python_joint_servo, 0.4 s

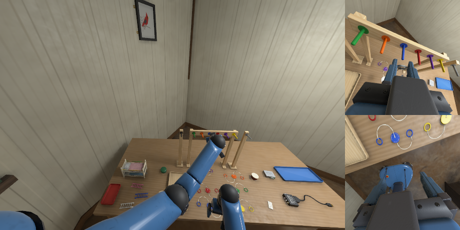R joints -7 2 113 0 -115 7, 428 -171 981, 0 0 -100, 0 -100 0, 94. L joints -33 51 60 -25 -64 51, 773 -134 1212, 80 -6 -59, 14 -94 29, 29. Torso joints 801. Camera 119 18 1753, 85 17 -50, 20 -98 0
right.servo_j([-0.127, 0.029, 1.978, 0.000, -2.008, 0.127])
right.gripper.move(0.094)
left.servo_j([-0.578, 0.887, 1.053, -0.444, -1.111, 0.896])
left.gripper.move(0.029)
torso.move(0.801)

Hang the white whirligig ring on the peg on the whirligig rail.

right.servo_j([-0.128, 0.028, 1.980, 0.000, -2.008, 0.128])
left.servo_j([-0.555, 0.945, 0.924, -0.443, -1.038, 0.910])
left.gripper.move(0.000)
